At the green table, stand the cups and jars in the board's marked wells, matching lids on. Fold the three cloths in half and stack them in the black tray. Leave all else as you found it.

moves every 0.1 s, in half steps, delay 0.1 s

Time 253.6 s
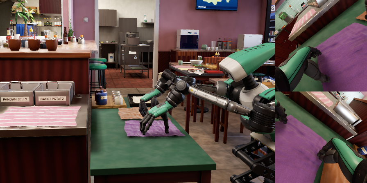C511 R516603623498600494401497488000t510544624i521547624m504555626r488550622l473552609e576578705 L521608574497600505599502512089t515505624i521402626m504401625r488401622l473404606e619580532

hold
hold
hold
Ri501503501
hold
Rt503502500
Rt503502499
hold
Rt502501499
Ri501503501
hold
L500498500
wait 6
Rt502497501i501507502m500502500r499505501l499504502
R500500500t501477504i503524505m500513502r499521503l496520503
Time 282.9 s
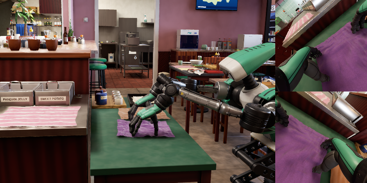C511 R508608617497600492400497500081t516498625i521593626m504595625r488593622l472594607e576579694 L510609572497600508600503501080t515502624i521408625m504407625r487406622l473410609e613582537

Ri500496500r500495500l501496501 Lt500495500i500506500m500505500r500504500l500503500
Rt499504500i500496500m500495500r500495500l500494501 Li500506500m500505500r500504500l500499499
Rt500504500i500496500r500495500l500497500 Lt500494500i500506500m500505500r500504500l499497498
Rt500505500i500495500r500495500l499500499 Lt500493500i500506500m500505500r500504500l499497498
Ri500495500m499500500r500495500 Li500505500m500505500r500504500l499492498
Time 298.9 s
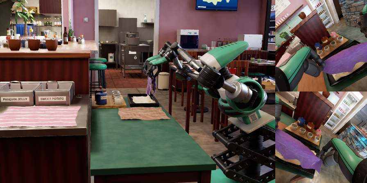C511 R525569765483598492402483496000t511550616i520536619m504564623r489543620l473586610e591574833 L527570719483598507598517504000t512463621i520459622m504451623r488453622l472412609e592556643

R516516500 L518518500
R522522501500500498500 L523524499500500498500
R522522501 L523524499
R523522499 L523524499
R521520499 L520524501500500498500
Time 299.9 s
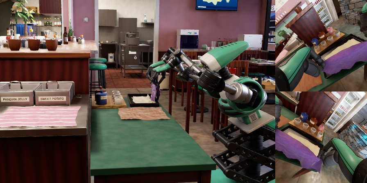C511 R531579765486599491401486496000t511550616i520536619m504564623r489543620l473586610e595578837 L533580719485599507599514504000t512463621i520459622m504451623r488453622l472412609e592561638

R478510497500500498500 L476510497
R472508496 L470506495500500498500
R470508495 L470508495e497502503
R470506497 L472508496500500498500e496500507
R472506498500500498500 L472506496e497502505
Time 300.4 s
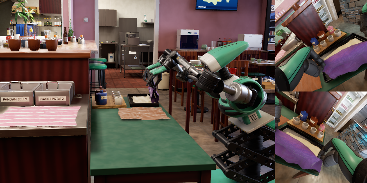C511 R525582764487599492401487496000t511550616i520536619m504564623r489543620l473586610e593579835 L527584718487599508599513504000t512463621i520459622m504451623r488453622l472412609e591563639

R474508496 L474508498
R474512496 L474510496500500500500
R476512497500500500500 L476512497500500498500
R476512499 L476512497
R476512499500500498500 L476512497
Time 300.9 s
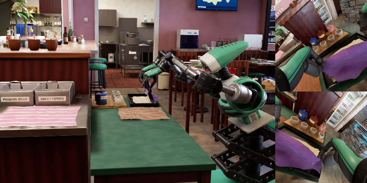C511 R519585763489599492401488496000t511550616i520536619m504564623r489543620l473586610e590580833 L521586717488599508599511504000t512463621i520459622m504451623r488453622l472412609e590564641

R476512497 L476512497500500500500
R478514497e495498495 L476516497500500498500
R480518497500500500500 L480518497
R480518499 L480518497
R480520497499500498500 L480520497498500500500
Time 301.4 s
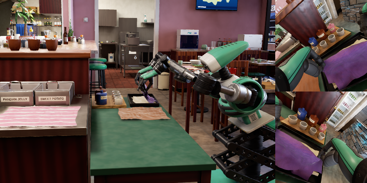C511 R512589763490599492401490496000t511550616i520536619m504564623r489543620l473586610e588580831 L515590717490599508599510504000t512463621i520459622m504451623r488453622l472412609e588566643

R480520497 L479520495499500498500
R482518498 L482518498500500498500
R490510500 L490510498
hold
R500498500 L500498500
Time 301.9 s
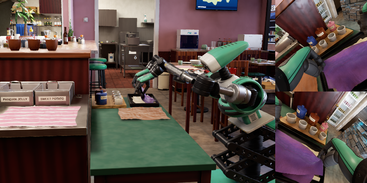C511 R508593762491599492401491496000t511550616i520536619m504564623r489543620l473586610e586582829 L510595716491599508600509504000t512463621i520459622m504451623r488453622l472412609e587569644

hold
R500500500 L500500500
hold
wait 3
R501498494500502498500 L499500494500502500500
R502498490500504498500 L496500489
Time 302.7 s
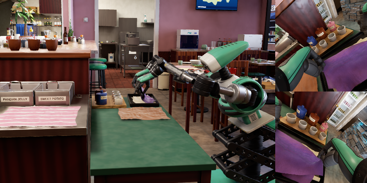C511 R508593762491599492401491496000t511550616i520536619m504564623r489543620l473586610e586582829 L510595716491599508600509504000t512463621i520459622m504451623r488453622l472412609e587569644

R503498486500504500500 L495500487500504500500
R505498487500504500500 L495500487
R505498487 L495500487500504500500
R503498486500504500500 L495500487
R503498486 L495500487500504500500
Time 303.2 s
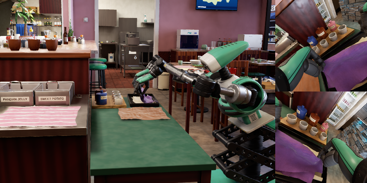C511 R509593759492599492400491499000t511550616i520536619m504564623r489543620l473586610e584581827 L509595713491599508600509501000t512463621i520459622m504451623r488453622l472412609e587570642

R503500488500504500500 L494500488500504500500
R502504492500504500500 L494504492500504500500
R501508496500504500500 L493508496500504500500
R502512499500504500500 L492510498500504500500e500500498
R502512500500506500500 L490508498500506500500
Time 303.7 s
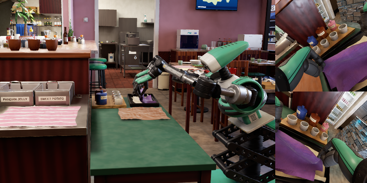C511 R509594757491599492400491502000t511550616i520536619m504564623r489543620l473586610e583581826 L507596711492599508600509498000t512463621i520459622m504451623r488453622l472412609e588571641

R502514500500506500500 L490508498
R500510498500504500500 L492506498500504500500
R502508499 L496504499
L498502500500502502500
hold
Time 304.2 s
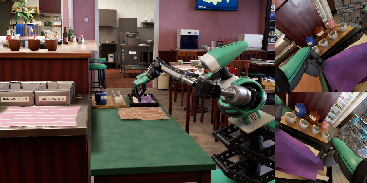C511 R509597756491599493401491506000t511550616i520536619m504564623r489543620l473586610e583583826 L505598710492599509599508494000t512463621i520459622m504451623r488453622l472412609e587572640

hold
hold
R495502503 L500502500500498500500
R489506504500498500500 L500504502
R487508503500496500500 L499508504500496500500
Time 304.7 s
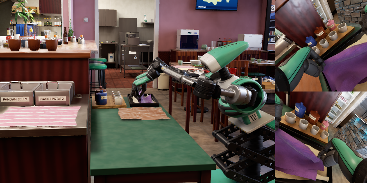C511 R509597757491599493401491506000t511550616i520536619m504564623r489543620l473586610e583583826 L505599711491599508599509494000t512463621i520459622m504451623r488453622l472412609e587572640

R487508501 L499508504500496500500
R489506502500496500500 L500508502500496500500
R487508503 L500506502500496500500
R487508503500496502500e503498503 L500508502500496500500
R489508502 L499506504
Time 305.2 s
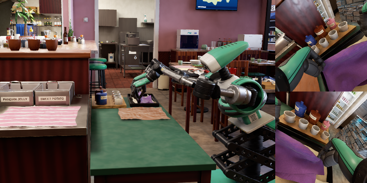C511 R505599757491599492400492503000t511550616i520536619m504564623r489543620l473586610e582584825 L505601711491599508600509498000t512463621i520459622m504451623r488453622l472412609e587572641

R493502503500498500500 L500504502500498500500
hold
L500500500
hold
hold
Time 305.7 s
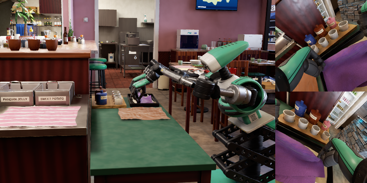C511 R504600758491599492400492501000t511550616i520536619m504564623r489543620l473586610e583583825 L504602712491599508600509499000t512463621i520459622m504451623r488453622l472412609e587573642

hold
Rt507507497i499493496l500499500 Lt506478491l500501500
Rt506499501i500503501m500501500r499507501l500497500 Lt505486495i499503498m501498500r499493501l500503501
Rt504482507i502522506m500506502r498521503l500495500 Lt504504501i501484503m500487502r499483501l500508500
Rt502471508i502531506m500509502r498528502l499495500 Lt503518504i502473504m500482502r499475500l500508500
Rt503468508i501535506m500508502r500521501l499496500 Lt503521504i501471502m500478502r499480500l500507500
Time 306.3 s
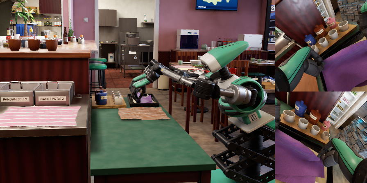C511 R504600758491599492400491501000t510550616i520539619m504567624r487555622l472582610e583583825 L505602712491599508600509499000t513463621i520451624m504444624r487443623l472418610e587572642

Rt503461508i501535506r501509499l500496500 Lt501515502i500480500r500488500l500501499
Rt504454509i501538507r501506499 Lt500505500r501495499l501503499
Rt506459506 Lm500498500
Rt503495501i500507501r500504500 Ll500502500
Rt501509500i500498501
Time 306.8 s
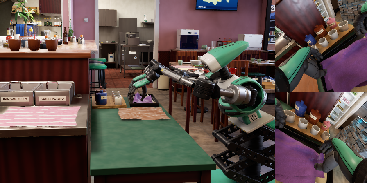C511 R504600758491599492400491501053t515508624i521578625m504573625r488573621l472577610e583583825 L505602712491599508600509499040t515480624i521426625m504426625r487426621l473423609e587572642

Ri500496500
Ri500497500
Rt500503500i500498500
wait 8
R500496500 L500496500
R500494500 L500494500
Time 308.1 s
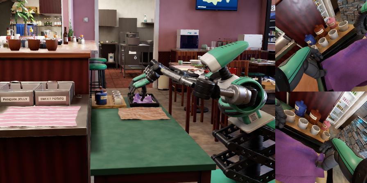C511 R504600758491599492400491501039t516519624i521574625m504573625r488574621l472577610e583583825 L505602712491599508600509499040t515480624i521426625m504426625r487426621l472424609e587572642

R502492499 L502492500
R502492499 L502490500
R506484501499498504500 L506484501500498502500
R511476505501496506500 L512478501501498504500
R515472507501496506500 L516472502501496506500
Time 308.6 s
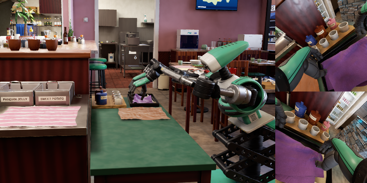C511 R504599757491599492400491501039t516519624i521574625m504573625r488574621l472577610e583583825 L505600712491599508600509499040t515480624i521426625m504426625r487426621l472424609e587572642

R515472507501496506500 L515472499501496506500
R513472507499496506500 L514474501499496506500
R513472507499496506500 L514474501499496506500
R513472507501496506500 L514472503501496506500
R513474507501496506500 L514474501501498506500
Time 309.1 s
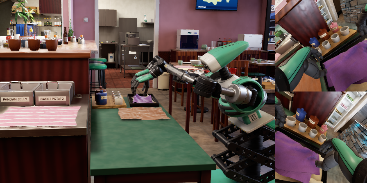C511 R507592759486599492401485498039t516519624i521574625m504573625r488574621l472577610e585582828 L508593712485599507599515503040t515480624i521426625m504426625r487426621l472424609e588569641

R507484504 L510482500
L504492501
hold
hold
R502498500
